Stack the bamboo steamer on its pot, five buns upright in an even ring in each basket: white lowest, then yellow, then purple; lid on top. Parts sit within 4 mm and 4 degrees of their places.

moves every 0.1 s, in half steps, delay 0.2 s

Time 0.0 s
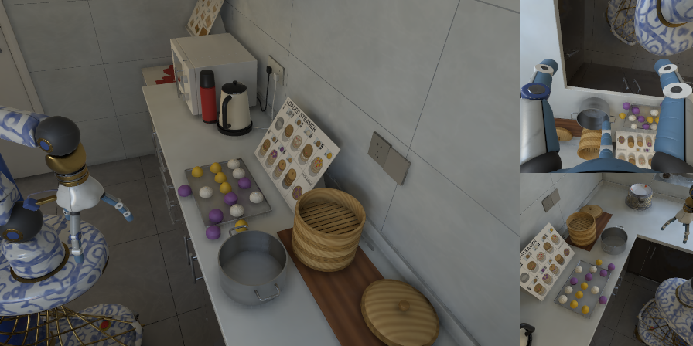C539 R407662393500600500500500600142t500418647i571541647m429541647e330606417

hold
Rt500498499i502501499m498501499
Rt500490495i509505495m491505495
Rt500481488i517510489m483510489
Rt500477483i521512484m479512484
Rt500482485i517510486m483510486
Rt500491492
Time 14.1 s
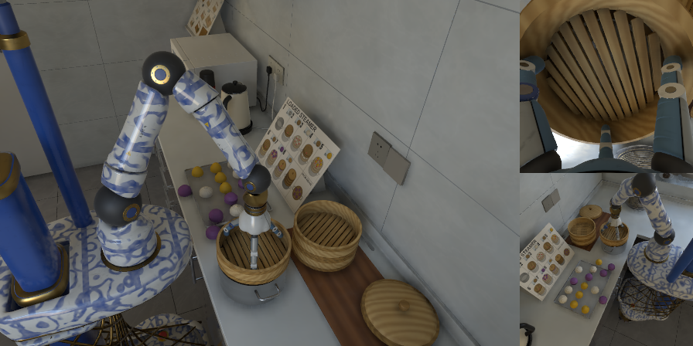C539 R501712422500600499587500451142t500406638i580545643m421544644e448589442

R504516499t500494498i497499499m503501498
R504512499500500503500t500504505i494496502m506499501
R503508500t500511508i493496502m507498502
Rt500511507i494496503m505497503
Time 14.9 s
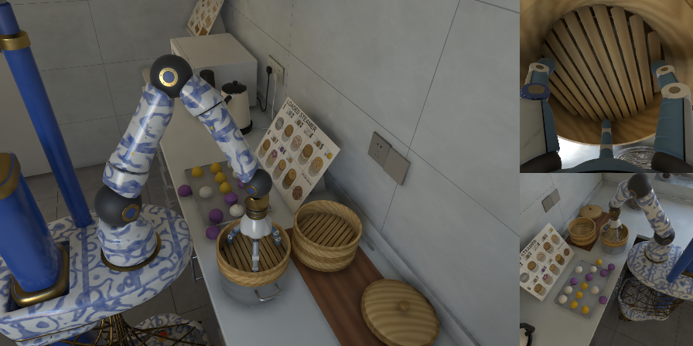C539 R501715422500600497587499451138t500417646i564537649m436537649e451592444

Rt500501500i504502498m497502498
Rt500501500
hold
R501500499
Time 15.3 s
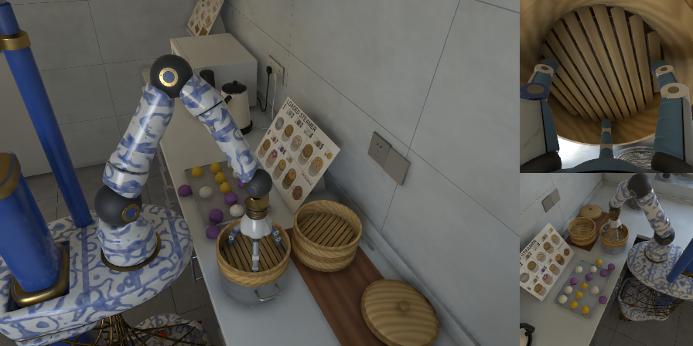C539 R501715422500600497587499451142t500418646i569540648m431540648e451592444

hold
hold
R499498501t500499500
Rt500494497i505503497m495503497
R497498500t500490494i508505494m491505494
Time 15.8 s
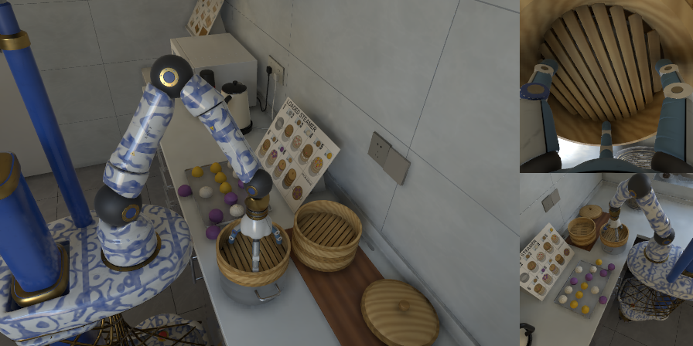C539 R501715422500600497587499451142t500418647i571541646m429541646e452592444

R497498500
R499498501
hold
R500500500i503501499
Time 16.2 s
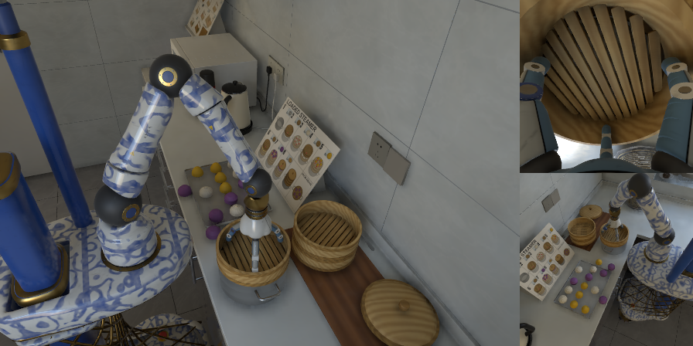C539 R501715422500600497587499451142t500409642i577545642m422545642e451591444

Rm498501499
hold
R501500501i504501498m497501498
R503500500
R504500501m496501498
Ri504502497
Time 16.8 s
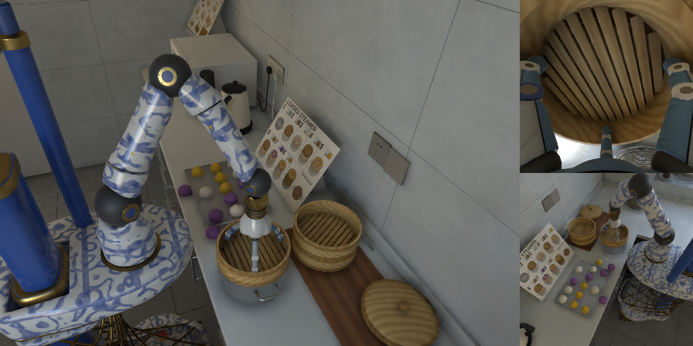C539 R501715422500600497587499451142t500408640i578545642m422546641e451591444

Ri505502497m496502498
R503500500
Ri506503496
Ri507503496m497503498
R503496500t500503503i502501500m501500501
R503470500t500509506i495497504m507497505
R501438504t500513505i491495504m511494505
R492416520500498500500t500513503i489494503m512493504
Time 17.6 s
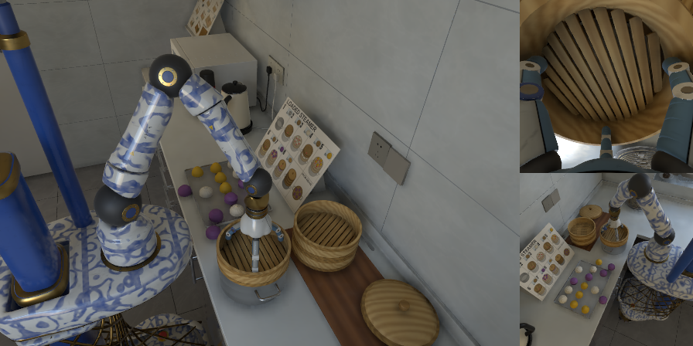C539 R501715422500600498587499450142t500408641i577544642m421545641e451591444

R483412537499496501500i491495502m510494502
R469436562499494501500t500502500i491495500m509495500
R458468585t500501500i489494500m511494500e442482490
R452498596501496501500t500503500i490494500m510494500e456494507
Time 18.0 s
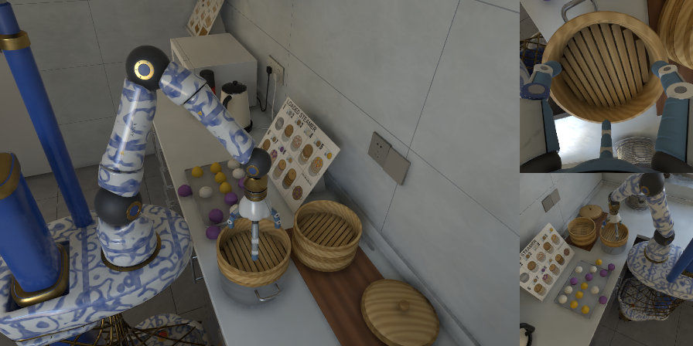C539 R500699426500600497588499452136t500424647i566538647m434538646e438585439

R451518598501494501500t500509500i490494500m511494500
R452528596501494501500t500511500i489494500m511494500
R450528596501494501500t500510500i490494500m511494500
R450530596t500509500i490494500m511494500
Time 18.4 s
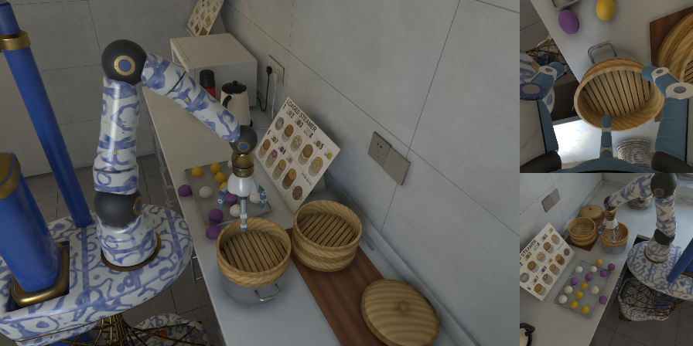C539 R492696443500600497589499454117t500427647i555532647m445532646e428583440

R450530596503496500500t500509500i490494500m510494500
R452530596503494500500t500509500i490494500m509494500
R452530596503494500500t500510500i496498500m504497500e476522550
R452530596504494501500t500510500i496498500m504498500e475526551
